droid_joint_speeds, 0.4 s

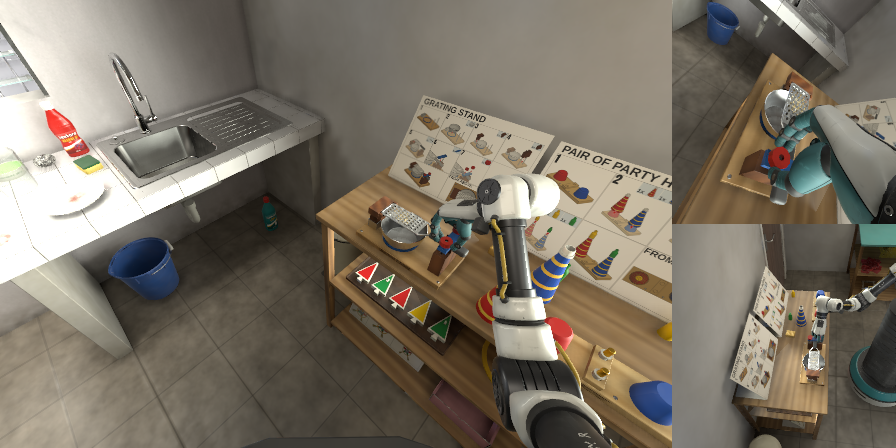R joints 34 18 94 39 -95 -29, 562 -274 136, 0 -1 -100, 79 62 -1, 27, tips 15 24 124, 23 66 125, 6 67 125, -10 40 66, -22 39 59. Torso joints 353. Base. Head -1 43. Camera 90 -5 657, 71 -1 -70, -1 -100 0

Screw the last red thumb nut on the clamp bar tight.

[-0.12, -0.06, 0.20, -0.28, 0.12, 0.40, 0.75, 0.000, -0.003, 0.000, 0.003, 0.000, 0.000, 0.000, -0.013, 0.000, 0.000, 0.000, 0.000, 0.000, 0.000, 0.000, 0.000, 0.000, 0.000, 0.000, 0.00, 0.00]
